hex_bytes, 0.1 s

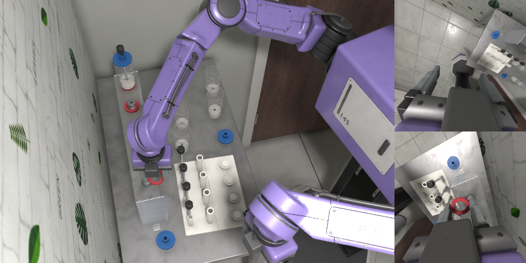R -111 1038 518, 1 100 0, -100 1 -2, 43. L 125 836 256, 0 100 0, -44 0 90, 94. Base. Camera 2020, 0 85 53, 100 0 0

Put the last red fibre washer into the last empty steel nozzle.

7F883A80580080080095D800800800800800800000800800800
